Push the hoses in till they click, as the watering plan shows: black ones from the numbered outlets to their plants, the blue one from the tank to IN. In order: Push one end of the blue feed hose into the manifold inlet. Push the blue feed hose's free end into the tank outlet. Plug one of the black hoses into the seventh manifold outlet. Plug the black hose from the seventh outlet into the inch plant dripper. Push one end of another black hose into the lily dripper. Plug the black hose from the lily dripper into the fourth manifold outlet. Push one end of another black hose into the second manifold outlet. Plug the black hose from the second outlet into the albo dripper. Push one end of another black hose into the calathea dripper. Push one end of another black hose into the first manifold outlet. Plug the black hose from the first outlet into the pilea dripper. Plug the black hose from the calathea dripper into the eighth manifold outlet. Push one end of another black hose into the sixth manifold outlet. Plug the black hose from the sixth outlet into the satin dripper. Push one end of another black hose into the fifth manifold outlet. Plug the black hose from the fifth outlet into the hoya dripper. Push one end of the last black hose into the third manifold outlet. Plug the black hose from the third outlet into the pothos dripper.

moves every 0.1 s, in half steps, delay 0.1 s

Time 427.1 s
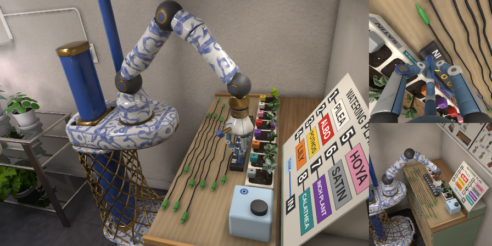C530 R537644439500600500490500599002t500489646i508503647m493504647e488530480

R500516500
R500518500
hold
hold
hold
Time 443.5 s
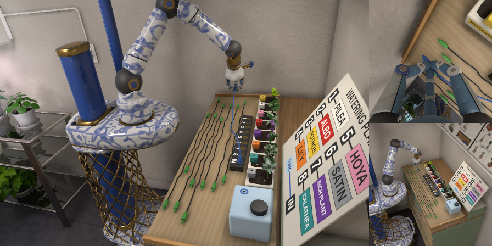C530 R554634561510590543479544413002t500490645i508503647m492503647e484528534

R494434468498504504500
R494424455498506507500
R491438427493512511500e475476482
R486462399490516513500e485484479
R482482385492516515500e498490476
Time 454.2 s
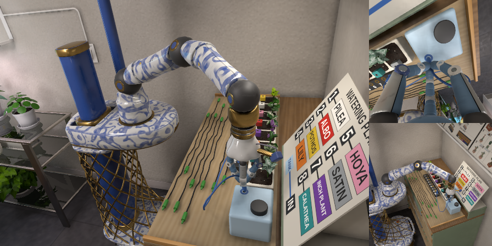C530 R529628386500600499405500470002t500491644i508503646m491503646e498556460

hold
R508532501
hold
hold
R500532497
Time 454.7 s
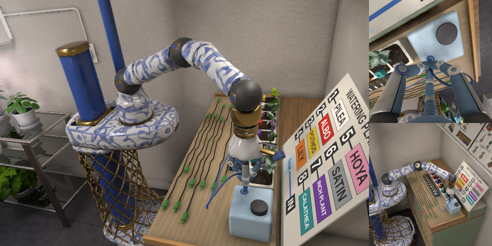C530 R531627386500600499405500469002t500489645i508502646m491502645e498557460

R497532497
hold
hold
hold
hold
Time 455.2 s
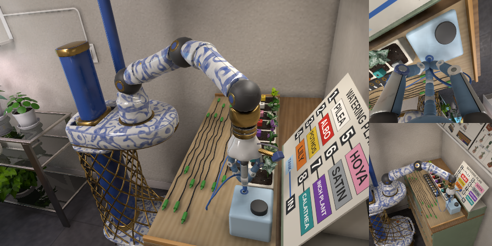C530 R530627386500600499405500470002t500490645i508502646m491502646e498556460

R503516497
R504502499
R503496500
R501492502t500503499
R500492500
hold
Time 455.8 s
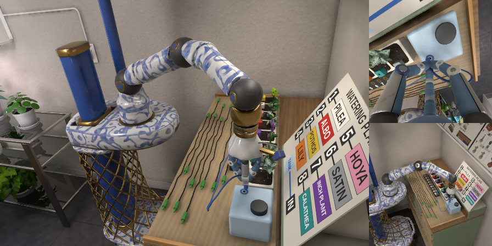C530 R530626386500600500405500470002t500490645i508502647m491502647e497556460

hold
hold
hold
hold
hold
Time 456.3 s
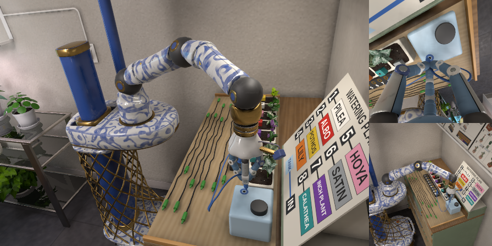C530 R530626386500600500405500470002t500490645i508502647m491502647e497556460

R500492500
R500486500
R500488500
hold
hold
hold
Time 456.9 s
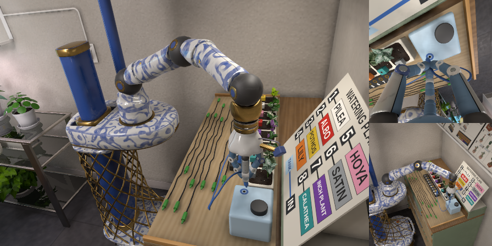C530 R530623385500600500405500470002t500490645i508502647m491502647e497555460

hold
hold
R498502501
hold
hold
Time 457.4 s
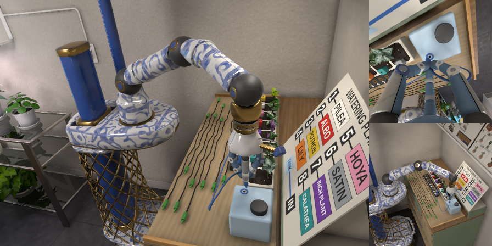C530 R530624386500600500405500470002t500490645i508502647m491502647e497555460

hold
R498506494
R494512490
R494514492
R494510499
R495508504
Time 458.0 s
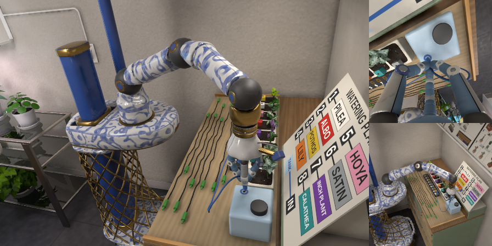C530 R529626384500600500405500470002t500490645i508502647m491502647e497556459

R498508504
R500508503
R498506501
R498506501
hold
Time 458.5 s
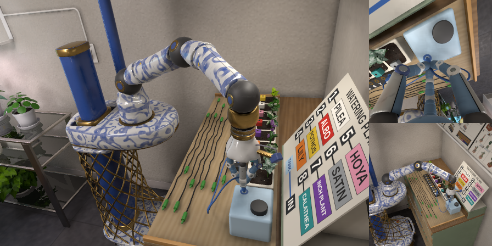C530 R528627385500600500405500470002t500490645i508502647m491502647e497556460

hold
R503508500
R503510500
R503510500
hold
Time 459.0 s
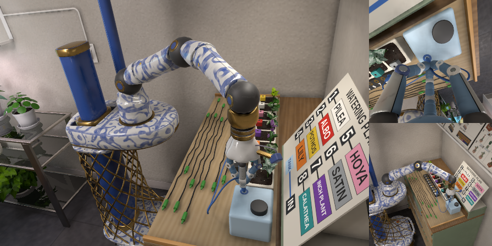C530 R528628385500600500405500470002t500490645i508502647m491503647e497556460

hold
R500506503
hold
R498506504
R498508504
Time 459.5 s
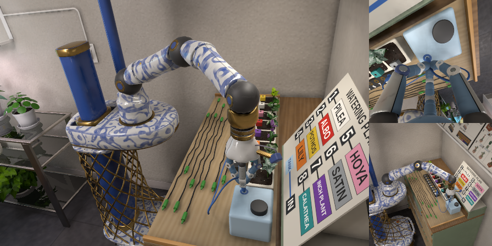C530 R528628385500600500405500470002t500490645i508502647m491503647e497556460

hold
hold
hold
R504508502
R507510502
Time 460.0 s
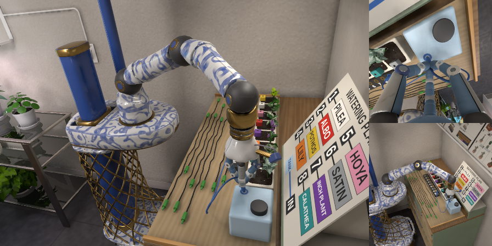C530 R528628386500600500405500470002t500490645i508502647m491503647e497555461

R510510502
R508510501
R506510501
R503512500
R502516499
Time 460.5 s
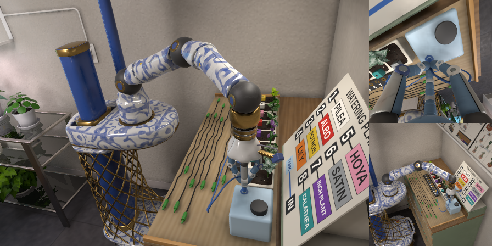C530 R530628386500600500405500470002t500490645i508502647m491502647e498556460

R500518500
R501518502
hold
R503518500
hold
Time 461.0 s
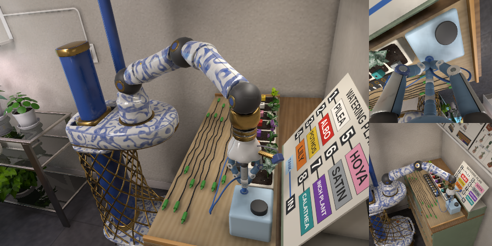C530 R530629386500600500405500470002t500490645i508502647m492502646e498556460

hold
R500510500
hold
R500512500
R500516500
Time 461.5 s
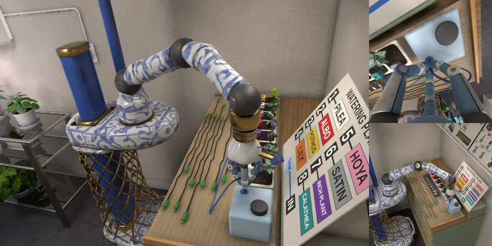C530 R530630386500600500405500470002t500490645i508502647m491502646e498557460

hold
hold
R502508499
R502500499
R500496500
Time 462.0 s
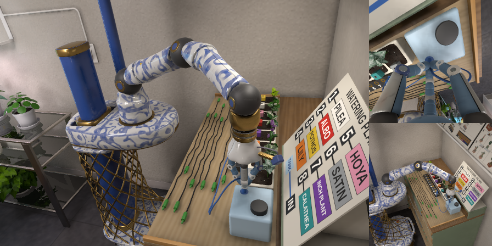C530 R530630386500600500405500470002t500490645i508502647m491502646e498557460

R500494500
R500494500
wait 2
R500498500t500501499i492498495m508498496
R500500500t500498501i498501498m502501498
Rt500494501i505505499m496505499
Rt500493502i507506500m494506500
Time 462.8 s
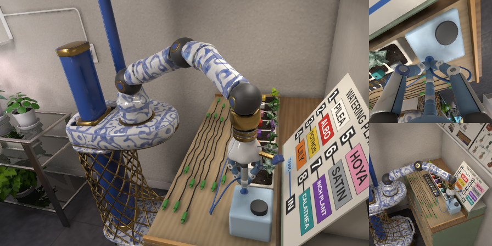C530 R530629386500600500405500470002t500490645i508503647m491503647e498556460

Rt500494501i508506500m493506500
Ri505504501m495503501
R500496500t500498500i503502500
R503474500t500493500i506503500m495503500
R507450502t500488500i510506500m490506500
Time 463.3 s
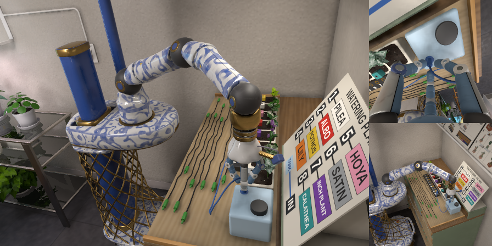C530 R530629386500600500405500470019t500482647i515509647m484509647e498556460

R518430506t500487500i511506500m489507500
R529424510
R526426509
R518436506m498501500
R508464504
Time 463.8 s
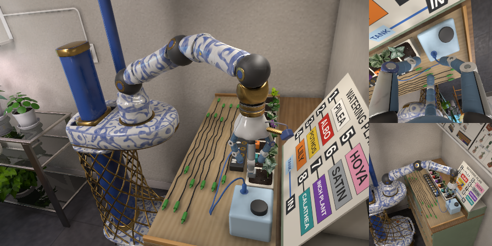C530 R535611387500600500405500469046t500469647i526515647m473516647e495554459

R503488500
hold
hold
Rt500487500i493496500m507496500
Ri494497502m505497502
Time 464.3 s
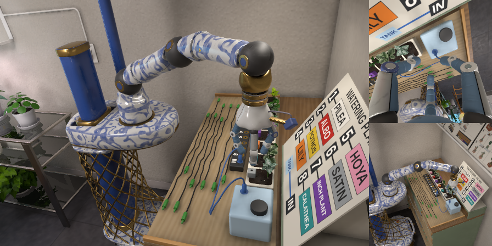C530 R536607387500600500405500469047t500468647i527515647m473516647e494555457

Rm505497502
Ri493496500m507496500
Ri491495499m509495499
Rm508495498
Ri495497499
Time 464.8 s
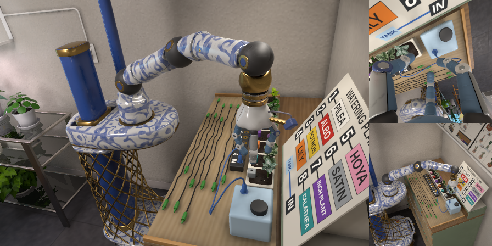C530 R536607387500600500405500469042t500455647i518511648m481511648e494555457

hold
hold
R497500505499488498500
R493500511500474497500
R491498518500460497500
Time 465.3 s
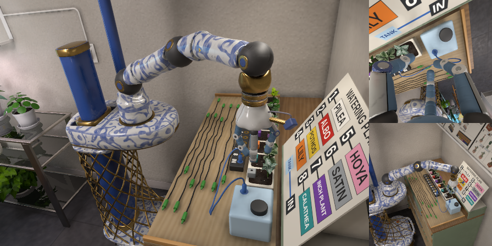C530 R535607388500600500406500466034t500455647i513508647m486508647e494553458

R490498519499450498500e504468533
R485498523499442498500e501462538
R482498525497436497500e494456536
R482498528497430497500
R483498527497428497500
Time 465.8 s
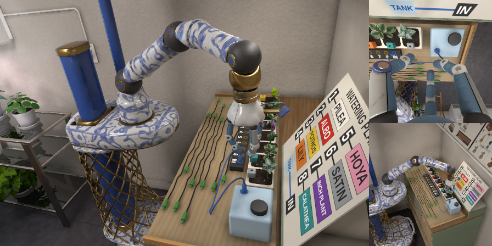C530 R532607393504600499432502427034t500455647i513508647m486508647e494543467

R483498527496428498500
R483500527496428498500
R483498527496430498500
R483498527495430497500
R483500527493430498500
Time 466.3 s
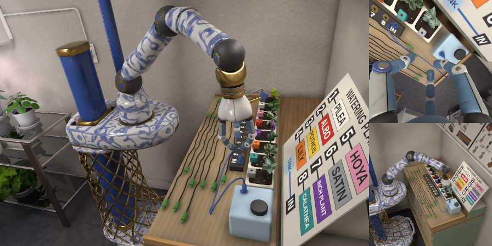C530 R528607401508600498492499400034t500455647i513508647m486508647e487532474

R483500527493430498500
R483500527493430498500
R483498527492430499500
R483498530492428499500
R485500528492428499500
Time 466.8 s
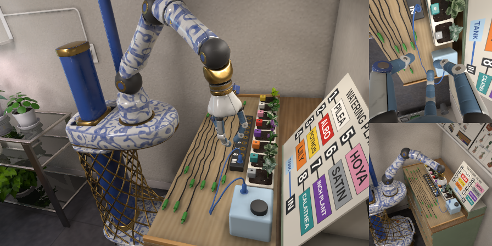C530 R524607408513599496554490416034t500455647i513508647m486508647e478523479

R483500527489430499500
R483500527489430499500
R485498528489430499500e470480517
R483500527489430499500
R483500527487430500500
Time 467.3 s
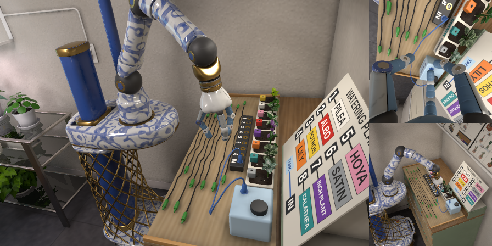C530 R520607415517598495593482469034t500455647i513508647m486508647e468517483

R483498527486430499500
R485498528486430499500
R483506527484430500500
R482536528484430500500
R482572528484432500500
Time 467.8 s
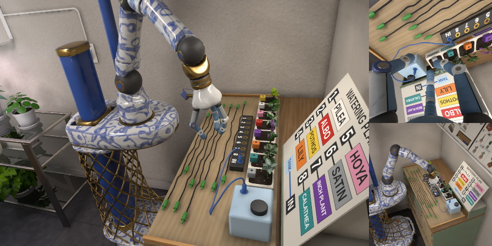C530 R515607423522597494592481535034t500455647i513508647m486508647e459512486

R483600527483432501500
R483618527482432500500
R482622528482432500500
R486614524482438500500
R515586511486454499500
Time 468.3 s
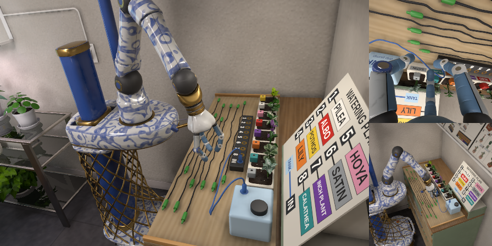C530 R511634430527596493552491585034t500455647i513508647m486508647e461515479

R541554497492470499500
R552526491496486501500e543526483
R548508489497496500500e538518499
R528500493
R509500495
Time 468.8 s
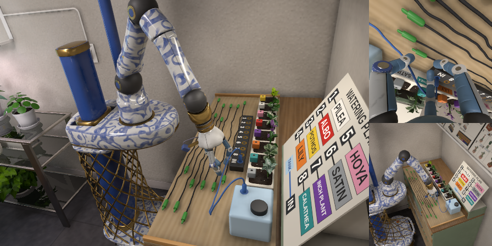C530 R520647430528596493529498596034t500455647i513508647m486508647e470522470

hold
hold
R499512496
R496526493500502500500
R499532493
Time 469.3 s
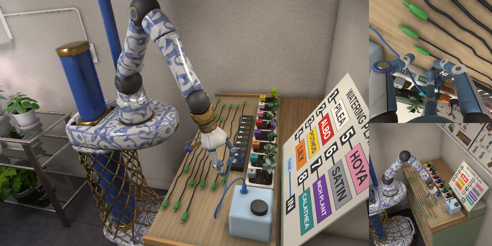C530 R521648429529596493529498596034t500455647i513508647m486508647e471523469

R499528496
R499522498
R500516500
R500508500
hold
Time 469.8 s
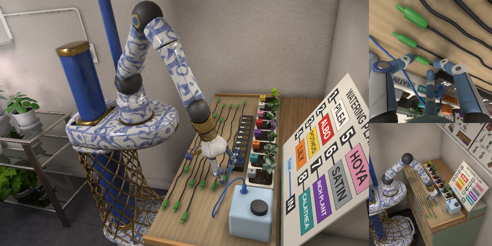C530 R521655428529596492530498595034t500455647i513508647m486508647e472527464

hold
hold
hold
R500504500
R500506500
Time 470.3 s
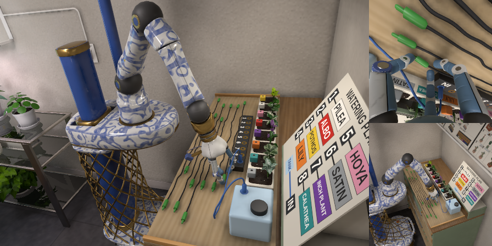C530 R521655428529595492530499595034t500455647i513508647m486508647e472528464

hold
Ri501500500
Rt500501500i502500500
Ri503501500
Ri503501501
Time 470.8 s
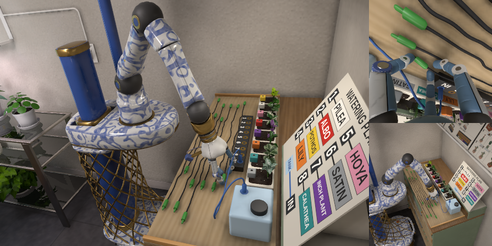C530 R521656428529595492530499595034t500455647i513508646m486508647e472528463

Rt500501500i501500501
Ri496497500m504498500
hold
Ri496497500m504498500
Ri496498500m503498500
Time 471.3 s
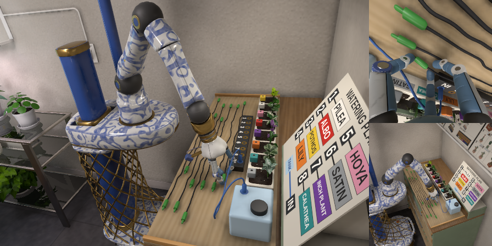C530 R521656428529595492530499595031t500455646i511506646m488507647e472528463

Ri498499500
Ri499500500
hold
Rt500501501
hold
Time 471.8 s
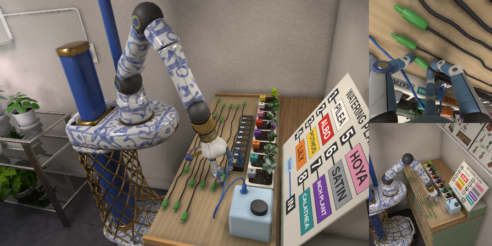C530 R521656428529595492530499595027t500455646i508505646m491505647e472528463

hold
R499498506487504500500
R499494508473510502500t500500499
R498490510463512502500
R498490510460514502500t500499499
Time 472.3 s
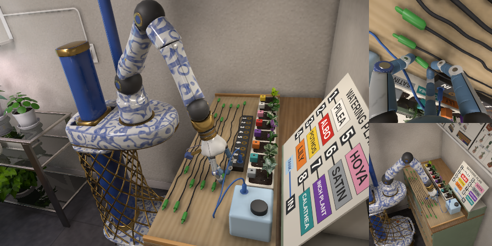C530 R521655428528594482534508594026t500456647i508505646m491505647e474526468

R498490510461514504500t500499500
R499488508461514504500
R499488508460516502500e556518586
R496490508459516503500
R496490508459516503500
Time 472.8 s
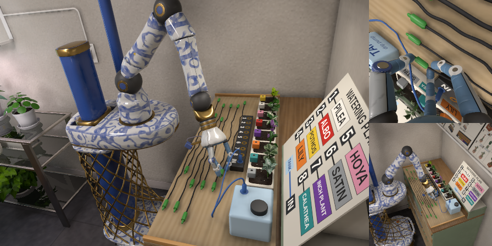C530 R520653430521583449545538581027t500455646i508505646m491505647e488527489

R499488508460518502500
R498488507460518502500
R498490507464516501500
R499494506477512501500
hold
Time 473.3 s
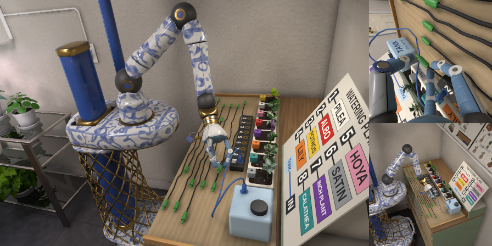C530 R519650431510562422554563556027t500455647i508505646m491505647e500536508

R499498498
hold
hold
hold
hold
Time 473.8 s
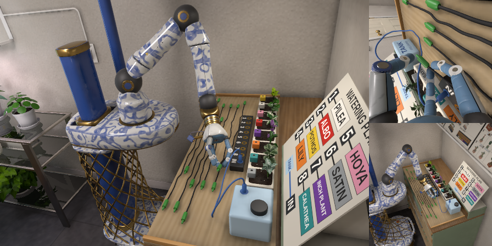C530 R519650431508559419555565552027t500455647i508505646m491505647e501538510

R502500499
hold
hold
hold
hold
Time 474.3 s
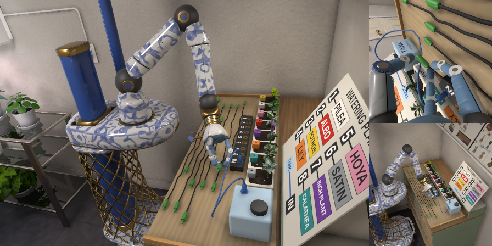C530 R519650431508559419555565552027t500455647i508505646m491505647e501538510

Rt500508501i498499500m502499500
Rt500504503
Rt500504503
Rt500504502
Rt500505502
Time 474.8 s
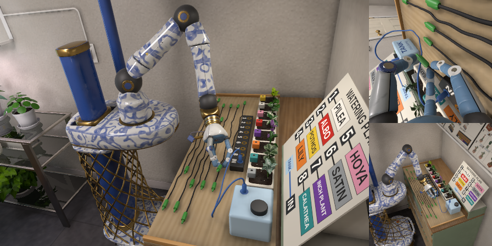C530 R519650431508559419555565552023t500460649i508504647m492504647e501538510

Rt500507501
Rt500508500
Rt500510499
Rt500510499
Rt500509499
